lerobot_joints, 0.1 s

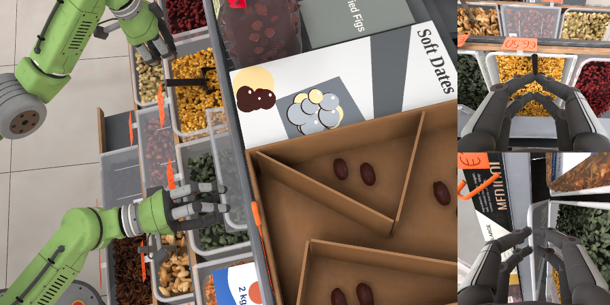R joints -44 -29 55 76 73 50 72, 564 31 1222, 98 0 20, 20 1 -98, 0, tips 18 -9 145, 18 6 143, -18 7 144, -18 -9 145. L joints 31 -11 83 67 85 -161 -40, 498 386 1220, 41 1 -91, -2 100 0, 0, tips 18 9 146, 18 -5 147, -18 -7 147, -18 7 147. Torso joints 840. Camera 449 -333 2070, 15 47 -87, 98 -17 8
{"right_j1.pos": -44.0, "right_j2.pos": -29.3, "right_j3.pos": 55.1, "right_j4.pos": 76.2, "right_j5.pos": 72.6, "right_j6.pos": 50.3, "right_j7.pos": 72.2, "right_grip.pos": 0, "right_thumb_x.pos": 18.4, "right_thumb_y.pos": -9.3, "right_thumb_z.pos": 145.3, "right_index_x.pos": 18.4, "right_index_y.pos": 6.0, "right_index_z.pos": 143.1, "right_middle_x.pos": -18.4, "right_middle_y.pos": 7.0, "right_middle_z.pos": 143.9, "right_ring_x.pos": -18.4, "right_ring_y.pos": -8.7, "right_ring_z.pos": 145.1, "left_j1.pos": 30.5, "left_j2.pos": -11.0, "left_j3.pos": 82.9, "left_j4.pos": 67.4, "left_j5.pos": 84.9, "left_j6.pos": -161.5, "left_j7.pos": -39.5, "left_grip.pos": 0, "left_thumb_x.pos": 18.1, "left_thumb_y.pos": 8.9, "left_thumb_z.pos": 146.3, "left_index_x.pos": 18.4, "left_index_y.pos": -5.3, "left_index_z.pos": 146.5, "left_middle_x.pos": -18.4, "left_middle_y.pos": -6.8, "left_middle_z.pos": 146.8, "left_ring_x.pos": -18.4, "left_ring_y.pos": 6.7, "left_ring_z.pos": 146.8, "t1.pos": 840.2}

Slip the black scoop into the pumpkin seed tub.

{"right_j1.pos": -43.9, "right_j2.pos": -29.4, "right_j3.pos": 55.4, "right_j4.pos": 76.3, "right_j5.pos": 72.7, "right_j6.pos": 50.2, "right_j7.pos": 71.8, "right_grip.pos": 0, "right_thumb_x.pos": 18.4, "right_thumb_y.pos": -2.0, "right_thumb_z.pos": 141.4, "right_index_x.pos": 18.4, "right_index_y.pos": -4.7, "right_index_z.pos": 138.0, "right_middle_x.pos": -18.4, "right_middle_y.pos": 0.8, "right_middle_z.pos": 141.7, "right_ring_x.pos": -18.4, "right_ring_y.pos": 1.4, "right_ring_z.pos": 140.2, "left_j1.pos": 31.0, "left_j2.pos": -11.7, "left_j3.pos": 77.9, "left_j4.pos": 72.7, "left_j5.pos": 76.9, "left_j6.pos": -150.6, "left_j7.pos": -47.9, "left_grip.pos": 24, "left_thumb_x.pos": 18.1, "left_thumb_y.pos": 24.9, "left_thumb_z.pos": 146.3, "left_index_x.pos": 18.4, "left_index_y.pos": -24.3, "left_index_z.pos": 146.5, "left_middle_x.pos": -18.4, "left_middle_y.pos": -24.8, "left_middle_z.pos": 146.8, "left_ring_x.pos": -18.4, "left_ring_y.pos": 24.7, "left_ring_z.pos": 146.8, "t1.pos": 838.2}
